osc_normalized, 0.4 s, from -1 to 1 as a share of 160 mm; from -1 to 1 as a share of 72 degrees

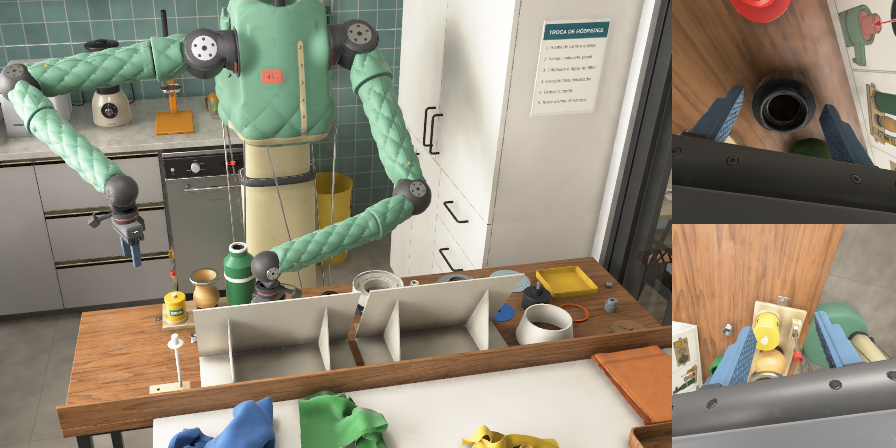R 500 -515 1030, 0 0 -100, -91 -41 0, 60. L 636 -152 825, 0 0 -100, 76 -65 0, 78. Base. Camera 2303 -352 2081, -85 20 -48, 23 97 1

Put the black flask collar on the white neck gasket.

[0.000, 0.000, 0.000, 0.000, 0.000, 0.000, -0.10, -0.001, -0.003, -0.044, 0.000, 0.000, 0.000, -0.43, 0.000, 0.000, 0.000]
